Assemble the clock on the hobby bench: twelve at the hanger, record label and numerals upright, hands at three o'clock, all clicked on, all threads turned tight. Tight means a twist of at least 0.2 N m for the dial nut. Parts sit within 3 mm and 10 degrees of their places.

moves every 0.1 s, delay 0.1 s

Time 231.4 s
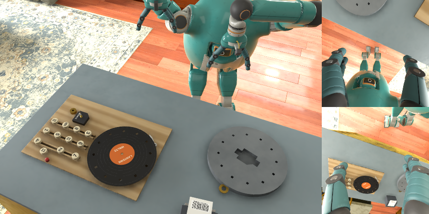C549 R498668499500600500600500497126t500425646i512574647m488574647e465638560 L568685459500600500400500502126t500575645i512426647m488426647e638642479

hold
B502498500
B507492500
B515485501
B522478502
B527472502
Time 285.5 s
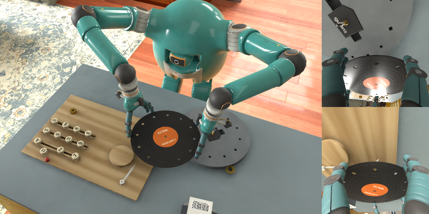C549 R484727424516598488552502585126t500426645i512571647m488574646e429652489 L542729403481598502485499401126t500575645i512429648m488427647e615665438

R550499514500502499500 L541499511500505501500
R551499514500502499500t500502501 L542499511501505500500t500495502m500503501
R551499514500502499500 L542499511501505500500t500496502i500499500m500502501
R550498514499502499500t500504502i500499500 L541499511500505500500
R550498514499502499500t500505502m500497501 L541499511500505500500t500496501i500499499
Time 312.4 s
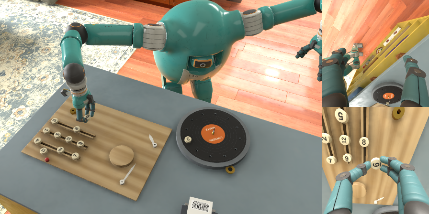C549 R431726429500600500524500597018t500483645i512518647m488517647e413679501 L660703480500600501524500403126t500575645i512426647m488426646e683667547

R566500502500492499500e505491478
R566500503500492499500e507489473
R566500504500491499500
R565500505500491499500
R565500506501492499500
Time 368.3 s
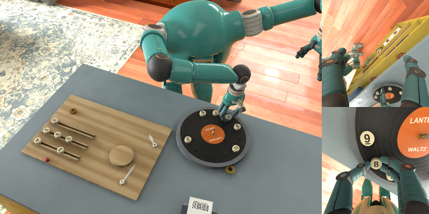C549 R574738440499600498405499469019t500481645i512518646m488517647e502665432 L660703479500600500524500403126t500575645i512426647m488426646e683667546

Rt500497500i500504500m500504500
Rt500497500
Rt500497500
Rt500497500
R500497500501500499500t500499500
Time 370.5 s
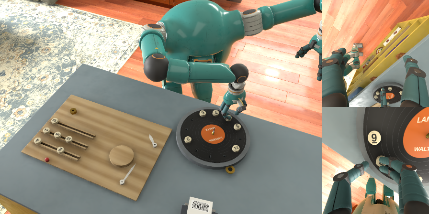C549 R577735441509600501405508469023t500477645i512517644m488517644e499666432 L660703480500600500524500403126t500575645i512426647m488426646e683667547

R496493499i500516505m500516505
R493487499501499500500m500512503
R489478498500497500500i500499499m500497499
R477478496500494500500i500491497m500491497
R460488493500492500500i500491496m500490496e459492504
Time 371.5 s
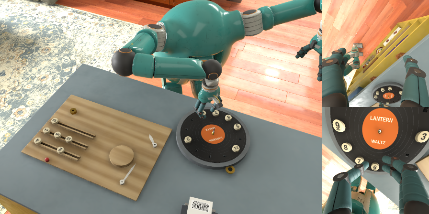C549 R543726435507600503413507451029t500476645i512523647m488523647e461664439 L660703479500600500524500403126t500575645i512426647m488426646e683667547

R435500488500491502500e446503530
R435500489499491501500e450505534
R435501489499491501500e453507537
R435501488499491501500e459506539
R435500488500491502500
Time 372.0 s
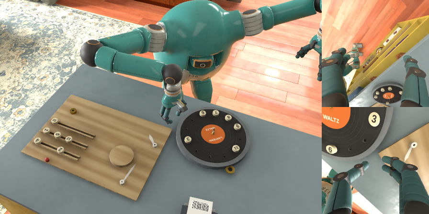C549 R511726429505600503421506439029t500476645i512523647m488523647e439666454 L660703479500600500524500403126t500575645i512426647m488426646e683667547

R435500489500491502500
R435500489499491501500
R435500488499491501500
R435501488499491501500
R435501488499491501500
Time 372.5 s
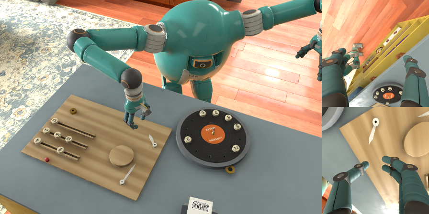C549 R476726423503600503432504427029t500476645i512523647m488523647e423668475 L660703480500600500524500403126t500575645i512426647m488426646e683667547

R435500489499491501500
R435500489499491501500e493503518
R435501488499491501500e495504512
R436501488499490502500e497503507
R436501489499490502500
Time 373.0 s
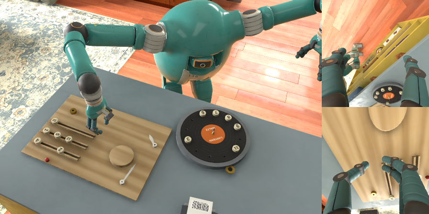C549 R441726417503600501445503417029t500476645i512523647m488523647e418670487 L660703480500600500524500403126t500575645i512426647m488426646e683667547

R440501490499491501500
R448504491499491501500
R463509493499492501500
R480516496499495501500
R492517498500497501500
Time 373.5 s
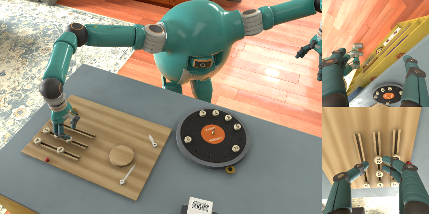C549 R412728412502600500459501409029t500476645i512523647m488523647e418670486 L660703479500600500524500403126t500575645i512426647m488426646e683667547

R498512499
R501507499
hold
hold
hold
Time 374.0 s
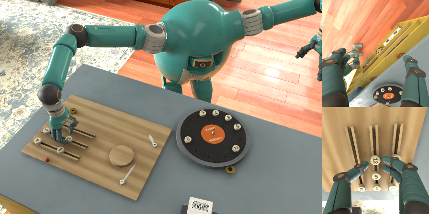C549 R410734411501600501461501408029t500476645i512523647m488523647e419670485 L660703479500600500524500403126t500575645i512426647m488426646e683667547

R500504501
R500509501499500500500
R500512501
R500512501
R501509500
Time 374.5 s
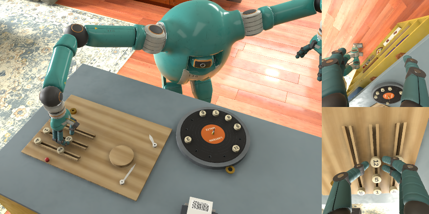C549 R410738411501600500461500408029t500476645i512523647m488523647e418670485 L660703479500600500524500403126t500575645i512426647m488426646e683667547

R501505500
R500502500
hold
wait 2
Rt500505500i500494500m500495500
hold
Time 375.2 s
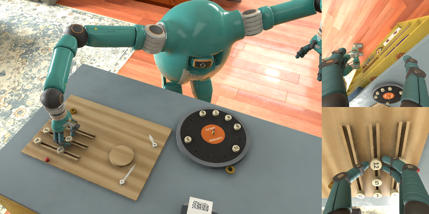C549 R410740411501600500461500408029t500477645i512523647m488523647e418670485 L660703479500600500524500403126t500575645i512426647m488426646e683667547

Rt500505500i500494500m500495500
Rt500505500i500495500m500495500
Rt500503499i500498499m500498499
Rt500506497i500495498m500495498
Rt500510496i500492497m500492497
Rt500510496
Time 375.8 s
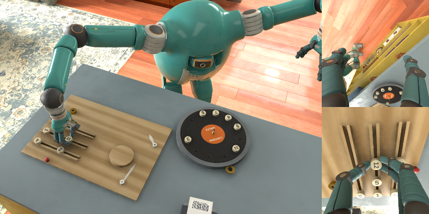C549 R410740411501600500461500408019t500481645i512517647m488518647e418670485 L660703479500600500524500403126t500575645i512426647m488426646e683667547

Rt500510496i500492497m500491497
Rt500507498i500495498m500494498
hold
hold
R500497500
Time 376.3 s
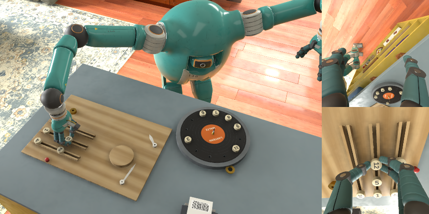C549 R410740411501600500461500408018t500482645i512516646m488518647e418670485 L660703479500600500524500403126t500575645i512426647m488426646e683667547

R500491500
R500481500
R501470499
R509470498500498500500
R521481498500495500500
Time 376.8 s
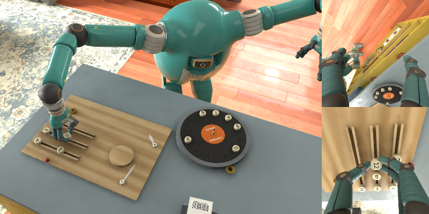C549 R410732411501600500461500408018t500482645i512516646m488518647e418670486 L660703479500600500524500403126t500575645i512426647m488426646e683667547

R536492496501493500500
R550497494501493500500
R560500493500492500500
R562500493500492500500
R563500492500493500500
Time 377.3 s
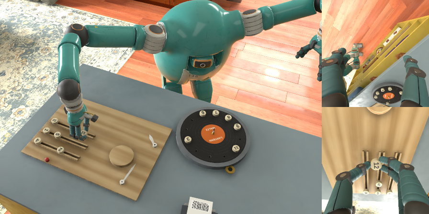C549 R431727409500600500472500404018t500482645i512516646m488518647e419669483 L660703479500600500524500403126t500575645i512426647m488426646e683667546

R563500492500493499500
R563500493500492499500
R562500493500492499500e517498471
R563500492500492500500
R563499492500492500500
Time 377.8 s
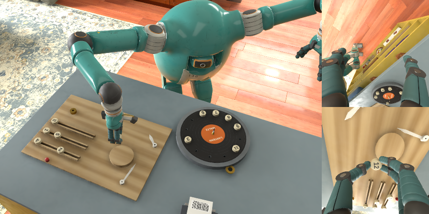C549 R465727405500600500486500401018t500482645i512516646m488518647e426669469 L660703479500600501524500403126t500575645i512426647m488426646e683667546

R562500493500492500500
R562500493500492499500
R563500493500493499500e536496467
R563500492500493499500
R562499492500492500500
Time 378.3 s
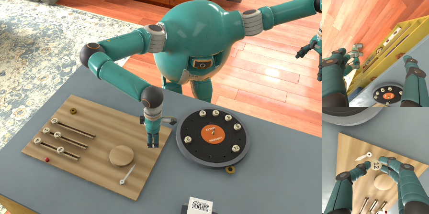C549 R499726401500600500501500400018t500482645i512516646m488518647e443668450 L660703479500600500524500403126t500575645i512426647m488426646e683667546

R562499493500492500500
R562500493499492500500
R563500493499492499500e551500479
R563500493500492499500e555498483
R563499493500492500500
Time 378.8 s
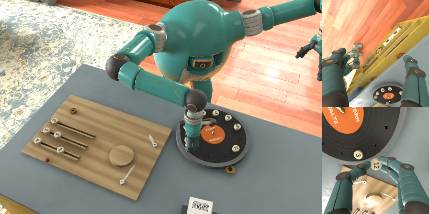C549 R533726397500600500516500401018t500482645i512516646m488518647e469668435 L660703479500600500524500403126t500575645i512426647m488426646e683667546

R558501493499493500500
R552502493499493499500
R539505495499493499500t500509497m500493498
R522508498500495500500t500508497i500496499
R509510499500497500500
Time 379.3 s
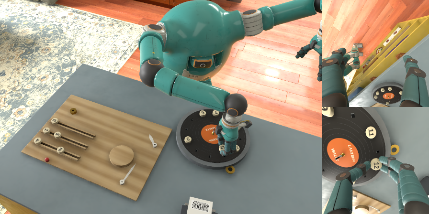C549 R562727394500600500529500404018t500482645i512516646m488518647e497670431 L660703479500600500524500403126t500575645i512426647m488426646e683667546

R503511499
R500510499499500499500
R499509500
R499507500
R500505500
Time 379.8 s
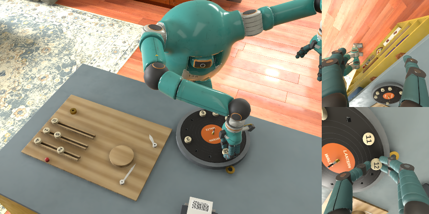C549 R564732393500600500531499405018t500482645i512517647m488518647e499673430 L660703479500600500524500403126t500575645i512426647m488426646e683667546

hold
hold
hold
R500503501500501500500
R500506501
R500508500500501500500
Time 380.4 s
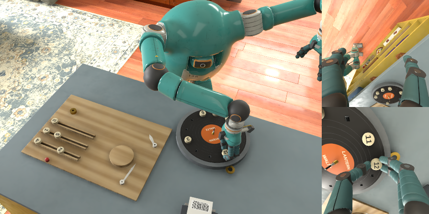C549 R564734394500600500530499405018t500482645i512517647m488518647e498674430 L660703479500600500524500403126t500575645i512426647m488426646e683667546

R500508500
R500506500
R500504500
hold
R500501500
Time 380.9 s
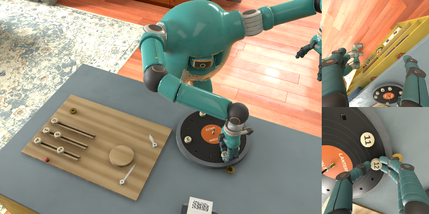C549 R564737394501600500530499405018t500482645i512517647m488518647e498676430 L660703479500600500524500403126t500575645i512426647m488426646e683667546

hold
hold
Rt500504499i500497499m500496499
Rt500499500i500499500m500499500
Rt500498500i500502500m500502500
Rt500497500i500503500m500503500
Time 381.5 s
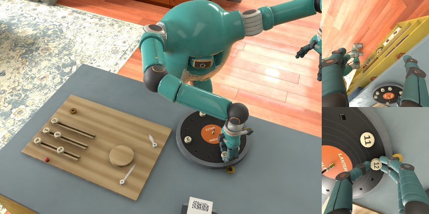C549 R564737394501600499530499405019t500481645i512517647m488519647e498676430 L660703480500600500524500403126t500575645i512426647m488426646e683667546

Rt500497500i500504500m500504500
Rt500497500i500504500m500504500
Rt500497500
Ri500503500m500503500
R500497499t500498500
R499491499502500501500i500502500m500502500
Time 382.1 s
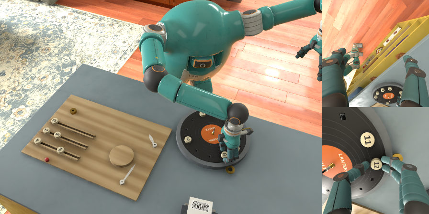C549 R564737394501600499530499405028t500477645i512522647m488523646e498676430 L660703480500600500524500403126t500575645i512426647m488426646e683667546

R499488502503500501500m500499500
R497490509505500502500
R496495511505500502500i500499500
R497500509504500501500
R497506506503500501500
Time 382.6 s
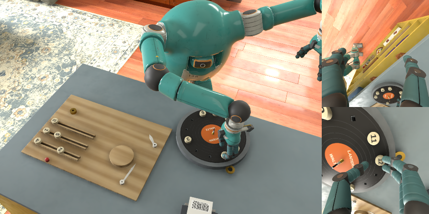C549 R563733396498600506530506405030t500476645i512523647m488523646e499674430 L660703480500600500524500403126t500575645i512426647m488426646e683667546

R498512502
R498515499
R497520500i500501501
R496522500i500503502
Rm500503503
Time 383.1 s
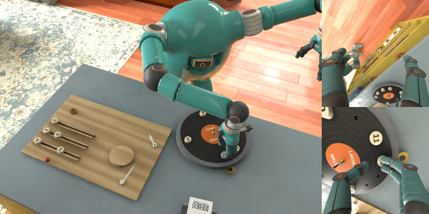C549 R563735397499600506530506405027t500476645i512520645m488520645e498675430 L660703480500600500524500403126t500575645i512426647m488426646e683667546

Ri500506504m500505504
Ri500507504m500506504
Ri500508505m500507505
R497514502i500509505m500508505
R499505500
R500497499i500509504m500508504e509495501
